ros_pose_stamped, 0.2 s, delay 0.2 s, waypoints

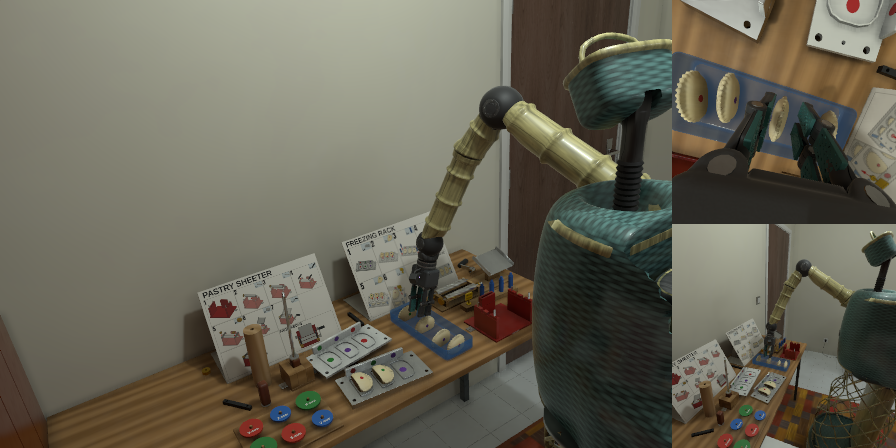R 698 26 97, -1 24 -97, 100 6 0, 32. Base. Camera -507 886 1046, 83 -41 -39, -48 -87 -11
pose: {position: {x: 0.6975, y: 0.0261, z: 0.0965}, orientation: {x: -0.679, y: -0.724, z: -0.083, w: 0.085}}
gripper: {position: 0.0321}
base: {forward: 0.0000, left: 0.0000, turn_left: 0.000}

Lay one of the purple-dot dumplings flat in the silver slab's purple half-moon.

pose: {position: {x: 0.6975, y: 0.0260, z: 0.0665}, orientation: {x: -0.682, y: -0.722, z: -0.082, w: 0.084}}
base: {forward: 0.0001, left: 0.0000, turn_left: 0.000}
